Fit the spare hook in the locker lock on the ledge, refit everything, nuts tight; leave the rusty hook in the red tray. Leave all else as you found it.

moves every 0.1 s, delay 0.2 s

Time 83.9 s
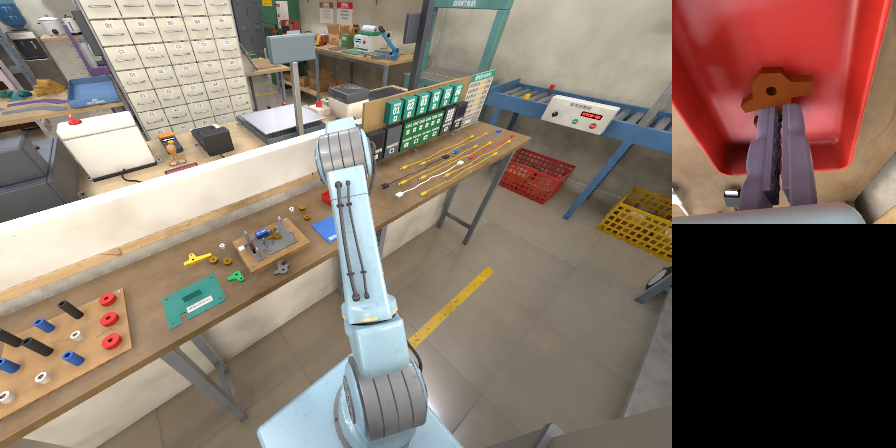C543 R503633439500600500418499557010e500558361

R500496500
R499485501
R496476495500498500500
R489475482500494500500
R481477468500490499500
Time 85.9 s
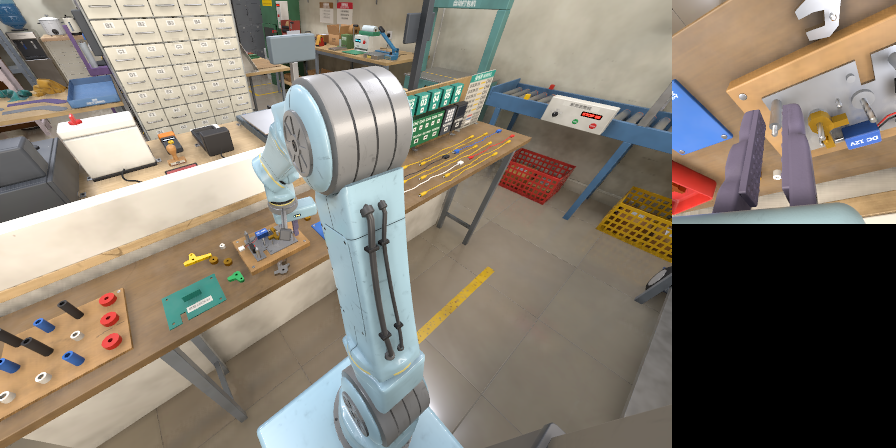C543 R461621365500600500411500454014e498525308

R493517488500495500500
R497509495
hold
hold
R500500501500510500500
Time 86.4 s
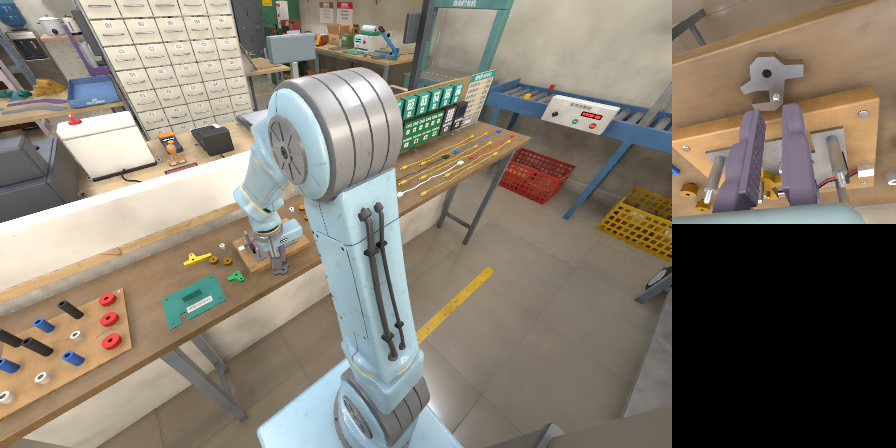C543 R456629356500600501417501445014e495525308

R500500501500519500500
R499500501500514500500
hold
hold
hold
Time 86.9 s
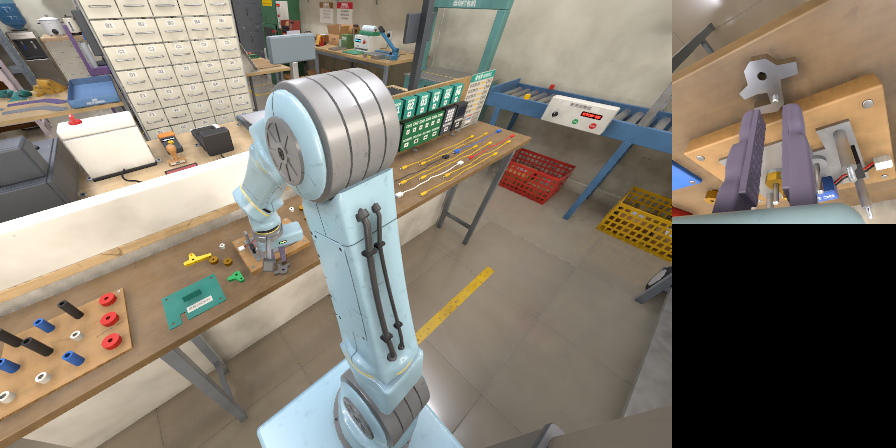C543 R456629357500600500408500461014e495525308

R501509500
R501516500
R502514501
R503507501500500501500
R502503501
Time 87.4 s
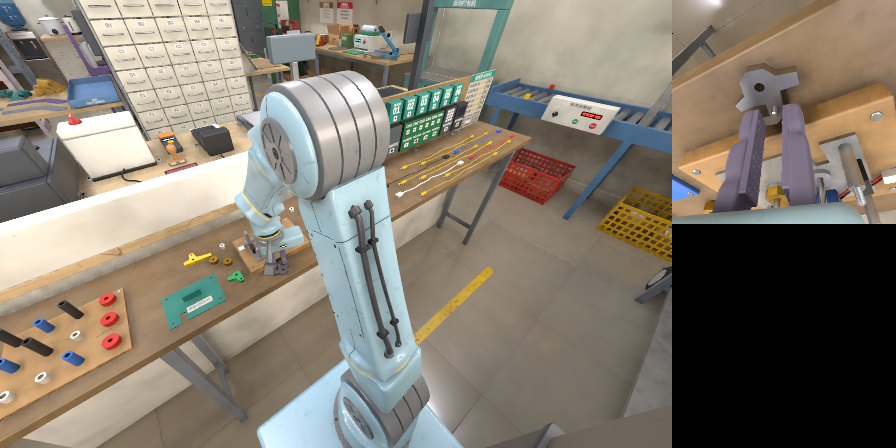C543 R457634357500600500408501461014e493526311

hold
hold
R500502500500500500493
R500502500500500500493
R500502500500500500493
R500502500500500500494
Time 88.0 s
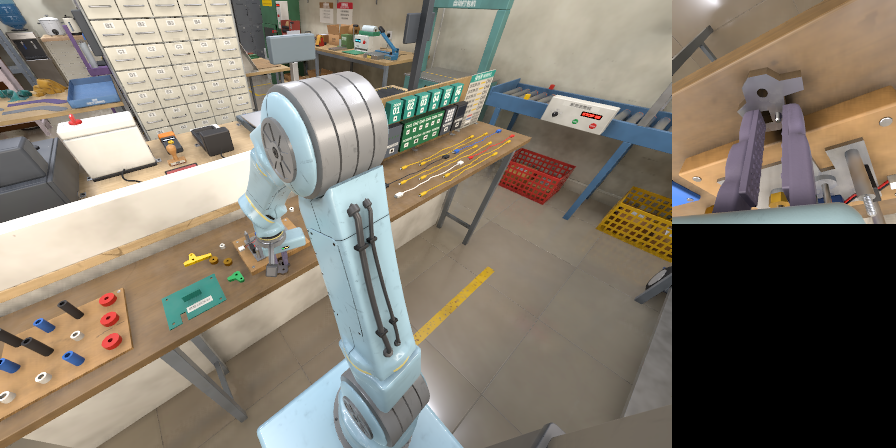C542 R457634357499600500408500461005e493526311

hold
hold
R500495500
R500484500
R500469500
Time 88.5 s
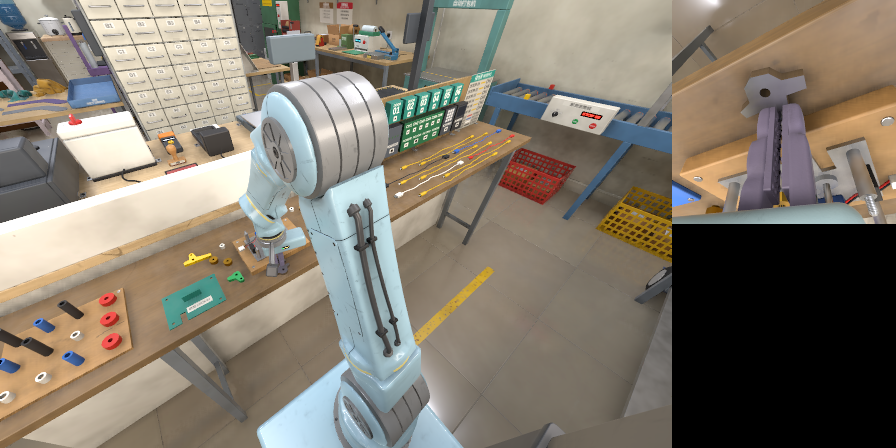C543 R457634357500600500408500461003e493526311

R499459500500499500500
R488461498500495499500
R470472496500489499500
R455486494499483500500
R447495493499479500500
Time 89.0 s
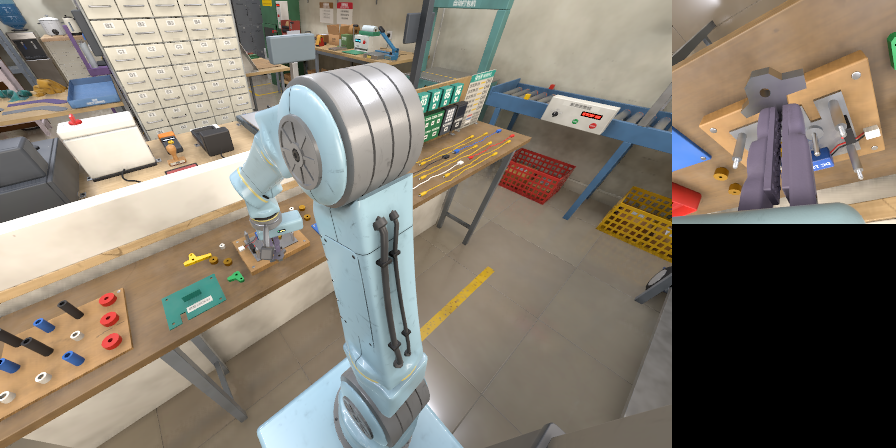C542 R454617357500600501410500456003e497524304

R445501492500476500500
R444505491500473500500
R444508491500471501500
R444510492500471501500
R445512493500473501500
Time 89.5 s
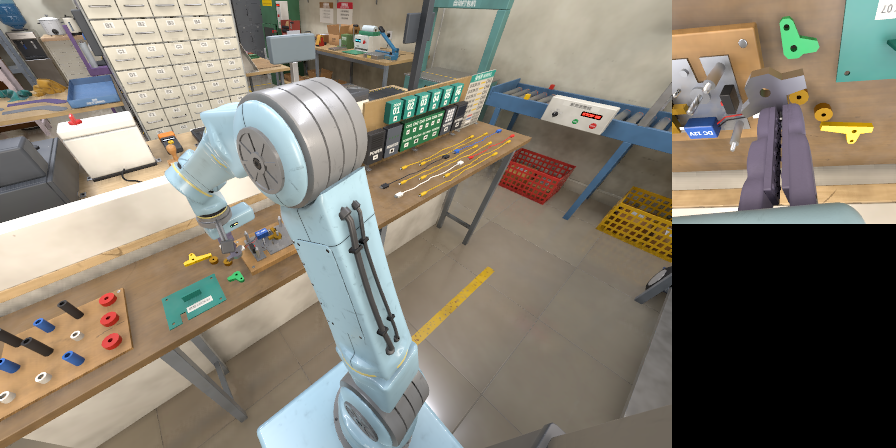C543 R422616352500600500442500418003e483530311

R447515493500475500500
R452520493500478500500
R460524493500483501500
R472525496500489501500
R487524499
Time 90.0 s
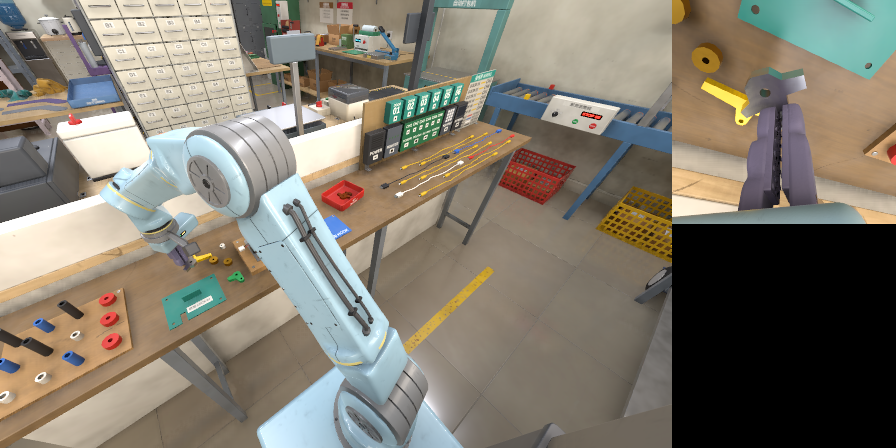C543 R395625348500600500483500402003e464542319

R497519500501499500500
R501512500
R501506500
hold
hold
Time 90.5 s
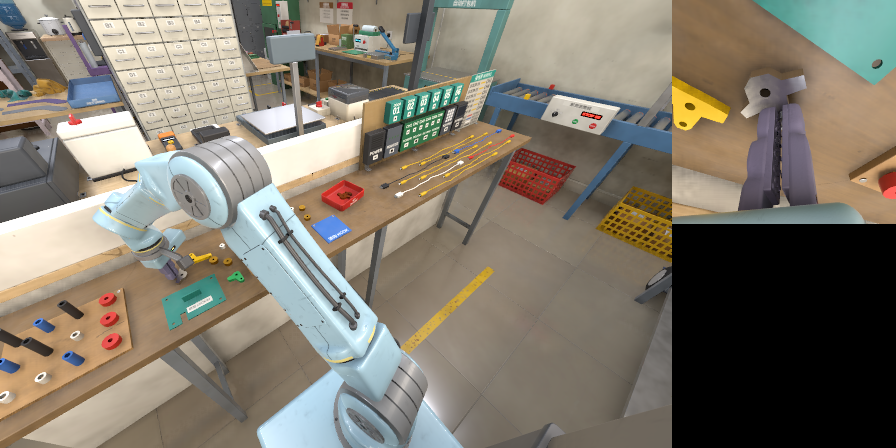C543 R392634347500600500487500401003e459546321

R500500500
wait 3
R500500500500500500540
R500500500500500500540
R500500500500500500540
R500500500500500500532
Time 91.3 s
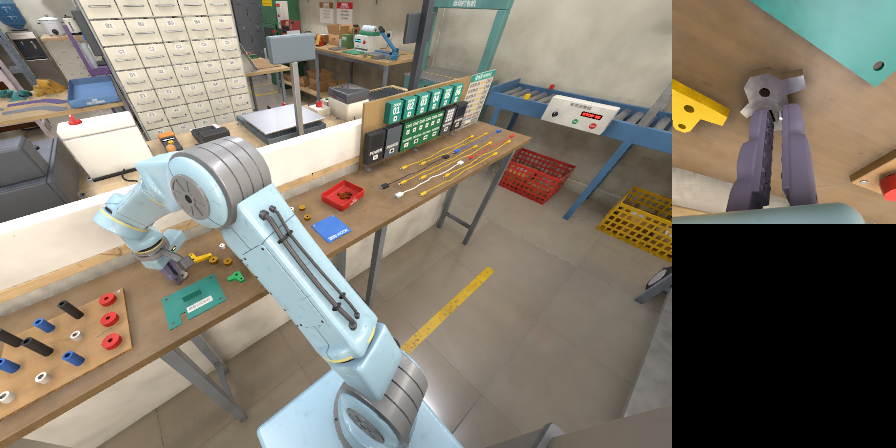C543 R392634347500600500487500401027e459546321

hold
hold
R500496500
R500486499
R499481500500507500500
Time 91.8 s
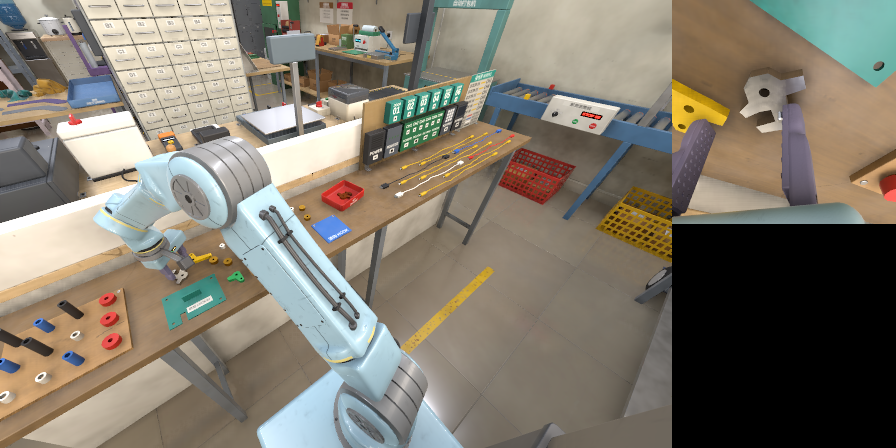C543 R392633347500600500487500401053e460546321

R497487502500526501500
R495496503500543501500
R495499503500550500500
R495501503500551500500
R496502503500551500500
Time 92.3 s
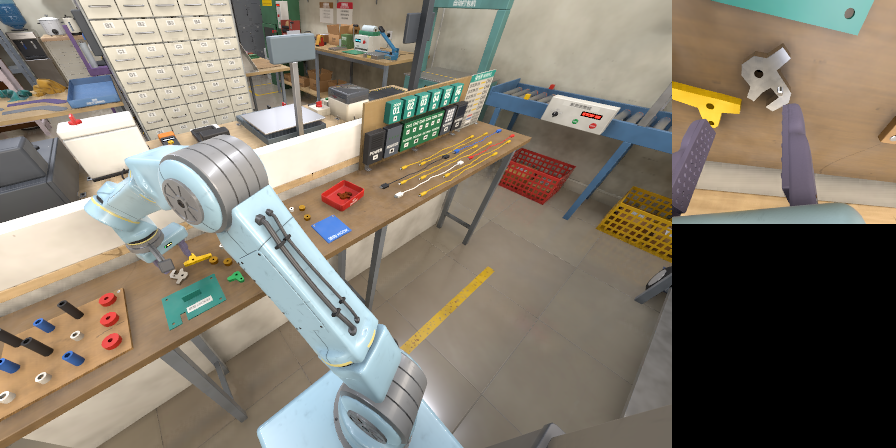C543 R390628348500600500437500422053e458545317

R496502503500551500500
R495502503500552500500
R496503503500543500500
R498503501500524500500
hold
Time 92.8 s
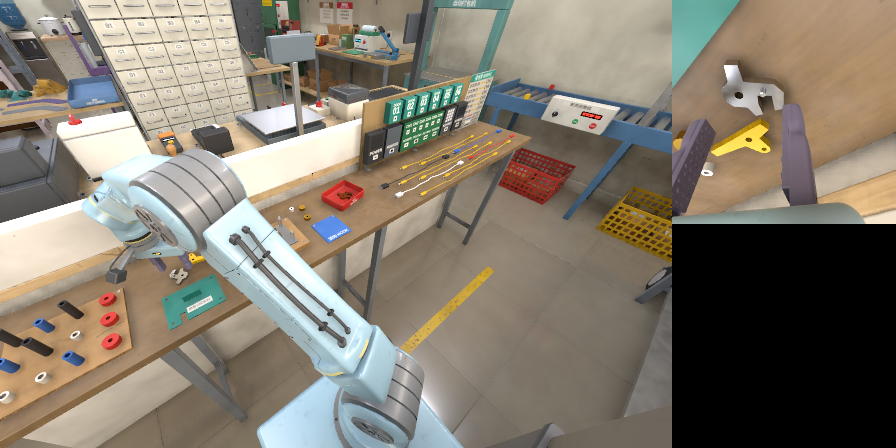C542 R388629350500600500400500504053e452547311

hold
hold
R503496500500478500500
R506494500500457500500
R508494500500449500500
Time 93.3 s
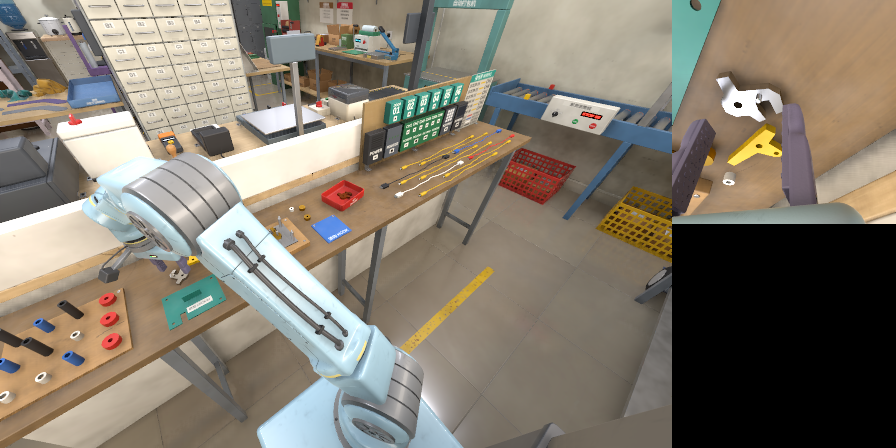C543 R389628349500600500401500488053e453547312

R508498499500449500500
R508498499500447500500
R507499500500447500500
R506500499500449499500
R506500499500448499500
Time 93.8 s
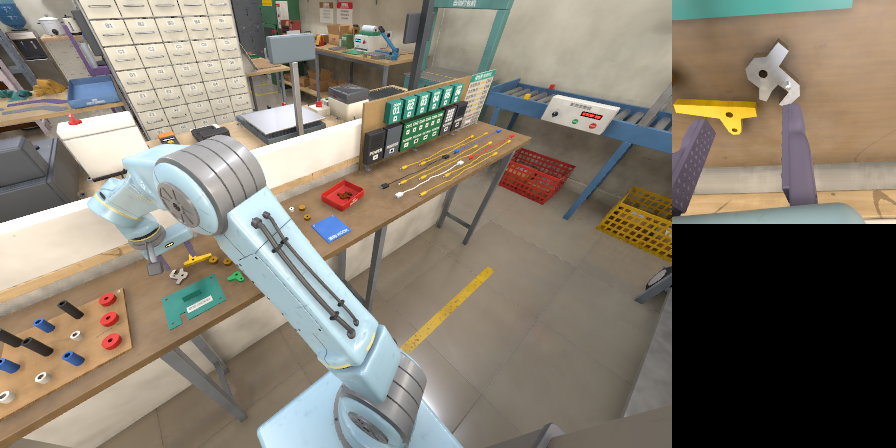C543 R393627349500600500455500411053e460544318

R506500499500448500500
R507500500500448500500
R507500500500448500500
R507501499500448500500
R507501499500448500500
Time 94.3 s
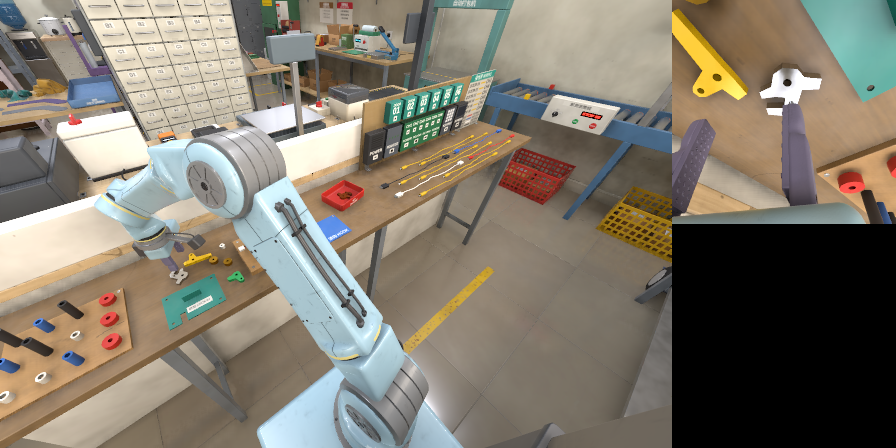C543 R396627349500600500548500413053e466543324

R507502499500448500500
R508504499500447499500
R507506500500452499500
R505504500499470500500
R502502500
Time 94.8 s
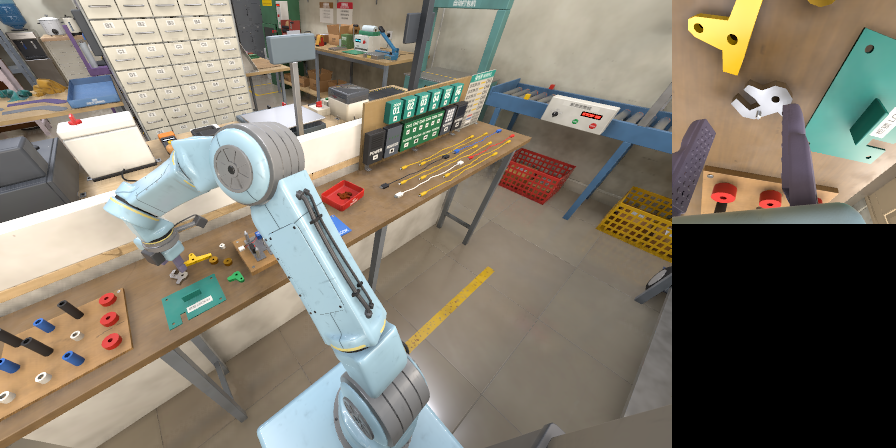C543 R400629349500600500599500486053e471543330

R500500499500499500500
hold
R500502500
R500510500
R500518499
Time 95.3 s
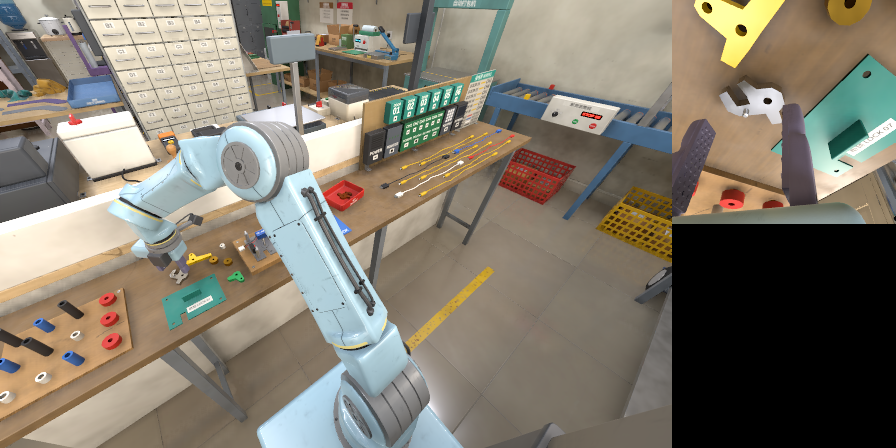C543 R400630348500600500599500489053e471543331

R500516500
R499509500
R499504500
hold
hold
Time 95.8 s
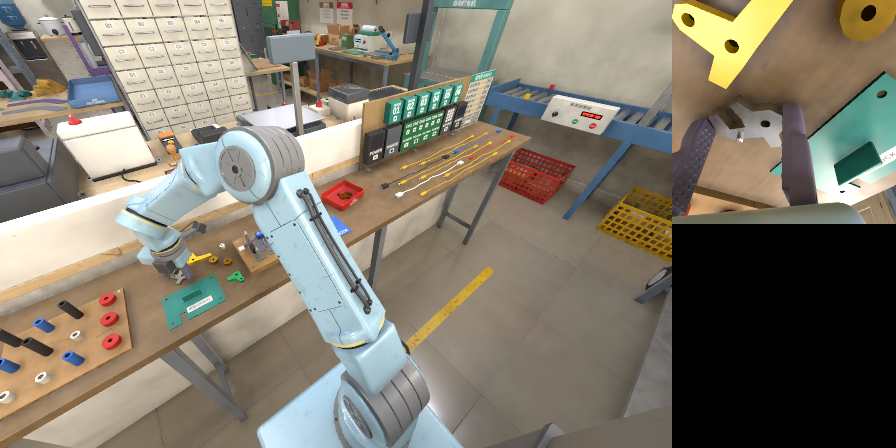C543 R400636348500600500599500489053e469546332

R500500500500500500460
R500500500500500500460
R500500500500500500460
R500500500500500500460
R500500500500500500490
R500500500500500500490
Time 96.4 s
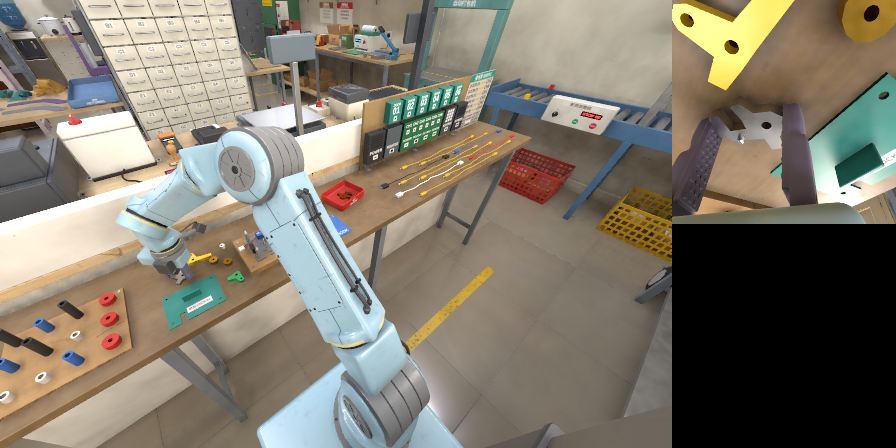C543 R400636348500600500599500489045e469546332

R500498500500500500490
R500488500
R501478501500504500500
R509476506500519500500
R519481511500536500500
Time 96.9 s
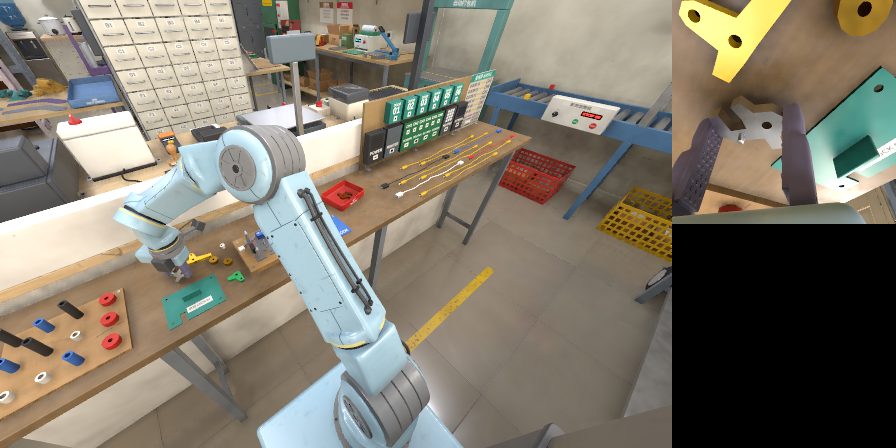C543 R400630349500600500599500483045e471544331

R523486513500546500500
R521489512500550500500
R520491511500551500500
R520492511500552500500
R518492511500551500500
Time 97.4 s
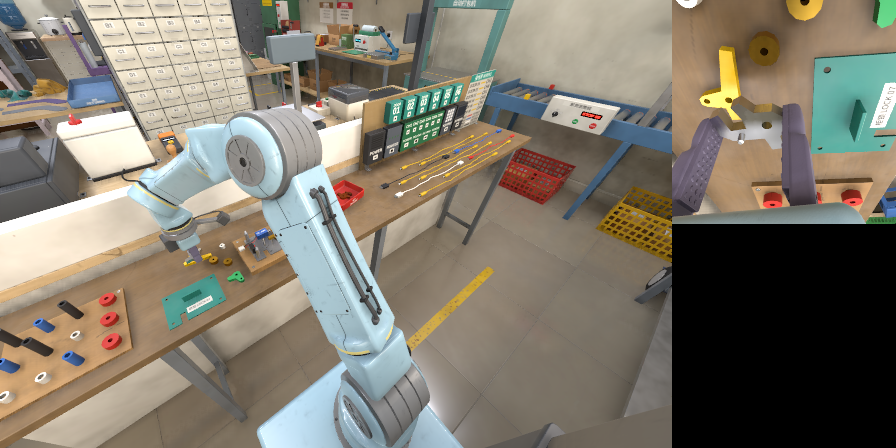C543 R411623355500600500556500417045e477537324

R517493510500551500500
R517494509501552500500
R516494509500551500500
R516494509500551500500
R517495510500551500500
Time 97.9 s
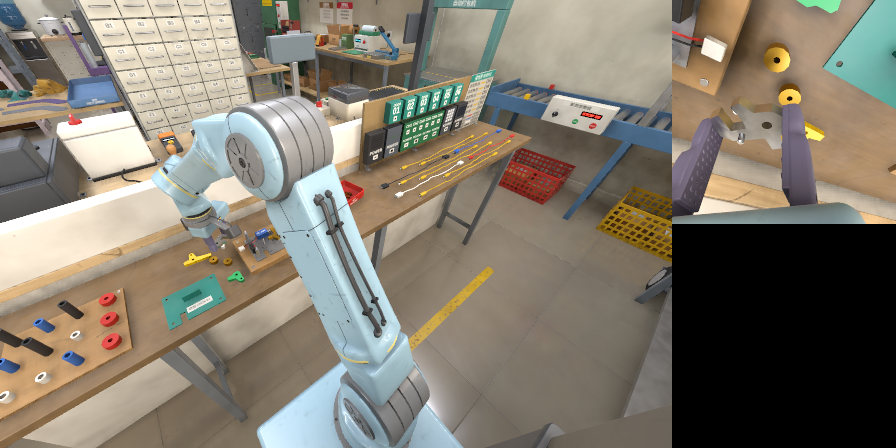C542 R420620360499600500462500407045e480533318

R517495510500551500500
R518495510500553500500
R517496510500552500500
R518496511500552500500
R520497511500551500500
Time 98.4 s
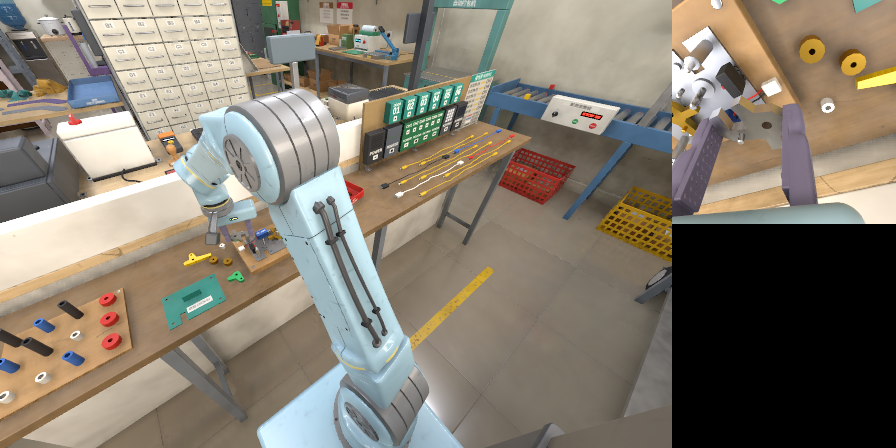C543 R430617366499600500402500480045e482531314

R522498512500551500500
R523501514500551500500
R523506514500548500500
R517512509500535500500
R508515504500520500500
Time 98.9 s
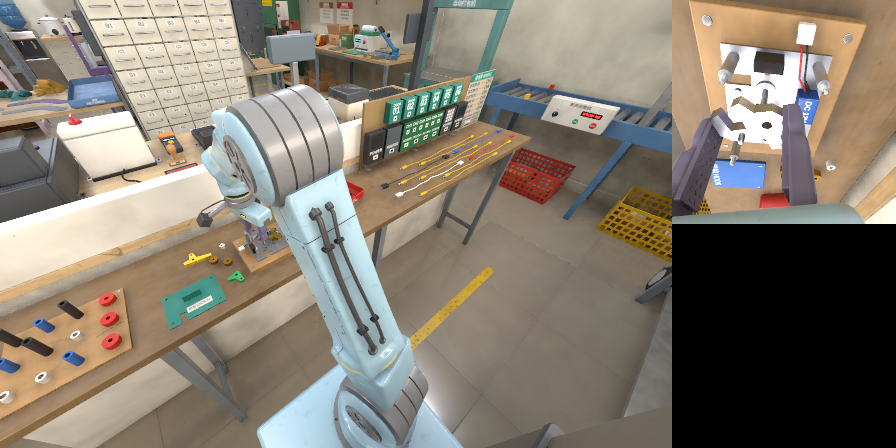C543 R442618373500600500432500573045e483530313

R502510501500508500500
R501503500500502500500
hold
R500500500
hold
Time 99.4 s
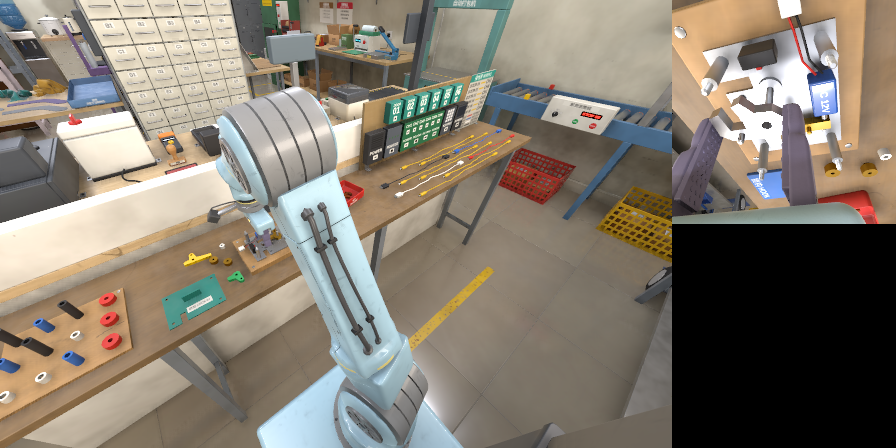C543 R444622374500600500440500580045e482531314

R499500500
R499501500
R499503500
R500505500
R500505500
R500505500
R500506500
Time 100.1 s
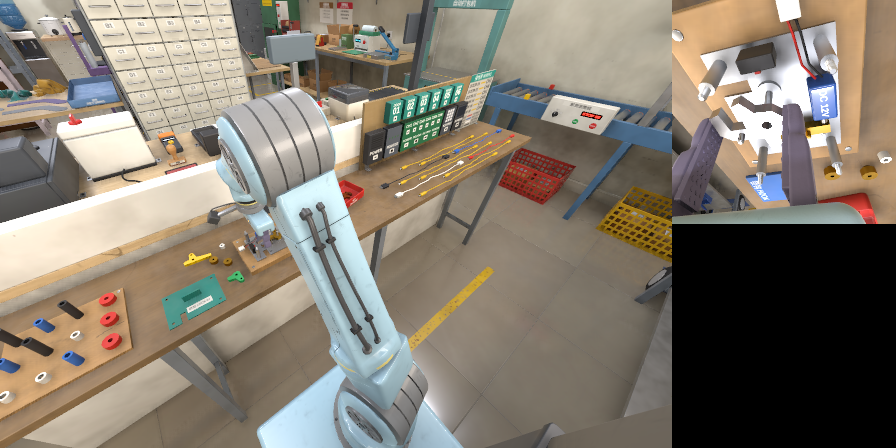C543 R443623374500600500440500580045e481531314

R500508500
R500507500
R500505500
R499505500
R500505500
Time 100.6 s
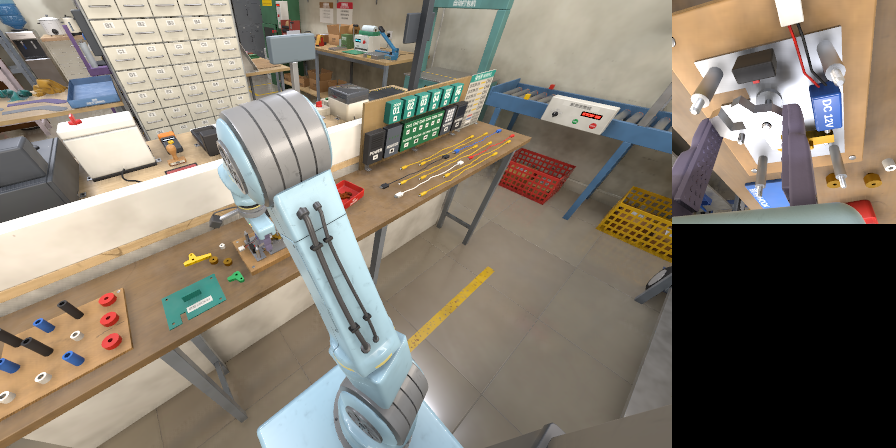C543 R444626374500600500440500580045e480532315

R500505500
R500505500
R499505500
R499505500
hold
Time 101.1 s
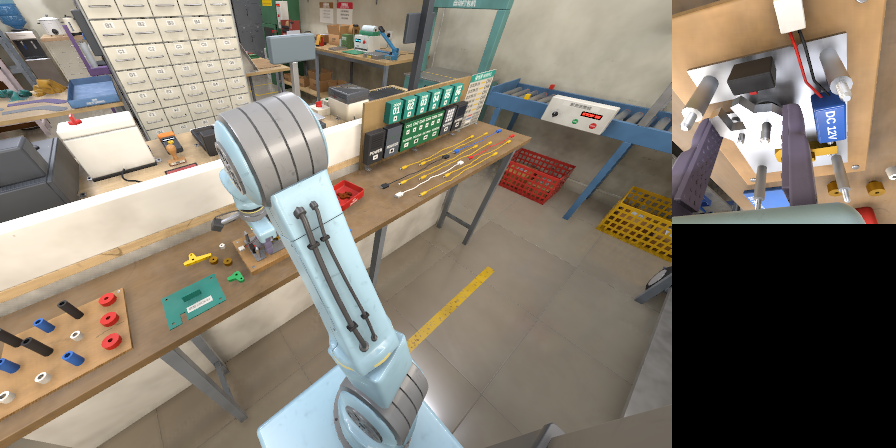C543 R444629374500600500440500580045e479533316

hold
R500500500
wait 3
R500500500500500500510
R500500500500500500507
hold
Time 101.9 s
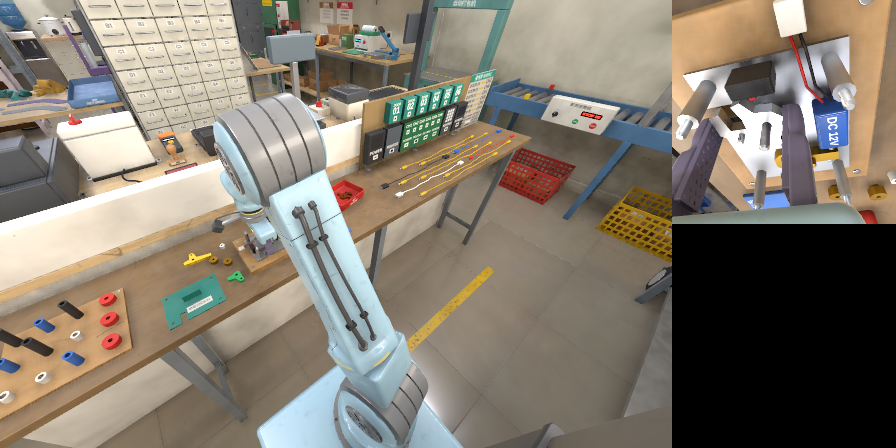C543 R444630374500600500440500580046e479533316

hold
R500499500
R499489500
R498476501
R491471500
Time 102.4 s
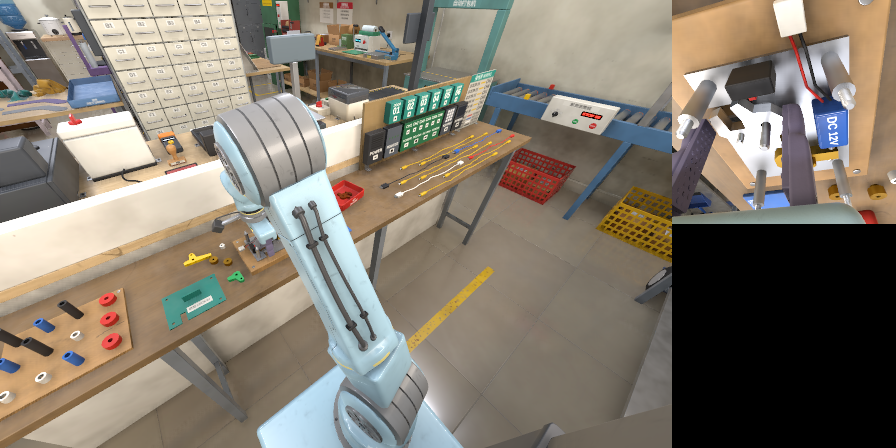C543 R443627374500600500440500580052e479532316

R480474498
R463488496500501500500
R447502494500503500500
R439513493500503500500
R438516492500503500500
